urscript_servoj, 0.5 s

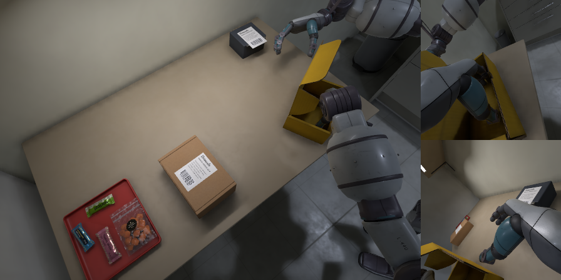R joints 67 41 -32 57 123 -59 1, 872 -323 137, -10 95 -29, 99 8 -7, 95, tips 21 0 153, 30 116 154, 6 116 155. L joints 75 15 -61 85 70 -67 -41, 695 -159 22, 9 -1 -100, 6 100 -1, 92, tips 21 -1 153, 30 -114 154, 6 -113 155. Torso joints 470. Base. Camera 846 435 776, 22 -40 -89, -91 -41 -4
servoj([1.1718, 0.7227, -0.5650, 1.0021, 2.1408, -1.0316, 0.0210]) # right
rq_move(51) # right
set_thumb([0.021, 0.000, 0.153]) # right
set_index([0.030, 0.116, 0.154]) # right
set_middle([0.006, 0.116, 0.155]) # right
servoj([1.3070, 0.2682, -1.0729, 1.4824, 1.2212, -1.1717, -0.7132]) # left
rq_move(59) # left
set_thumb([0.021, -0.001, 0.153]) # left
set_index([0.030, -0.114, 0.154]) # left
set_middle([0.006, -0.113, 0.155]) # left
set_torso([0.470])
set_base([0.000, 0.000, 0.0000])

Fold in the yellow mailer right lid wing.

servoj([1.1020, 0.7686, -0.5345, 1.1092, 2.1475, -0.9774, 0.0456]) # right
rq_move(78) # right
set_thumb([0.021, 0.006, 0.153]) # right
set_index([0.030, 0.108, 0.154]) # right
set_middle([0.006, 0.111, 0.155]) # right
servoj([1.3023, 0.2665, -1.0808, 1.4712, 1.2129, -1.1683, -0.7190]) # left
rq_move(65) # left
set_thumb([0.022, -0.004, 0.154]) # left
set_index([0.031, -0.114, 0.155]) # left
set_middle([0.005, -0.114, 0.155]) # left
set_torso([0.469])
set_base([0.000, 0.000, -0.0003])
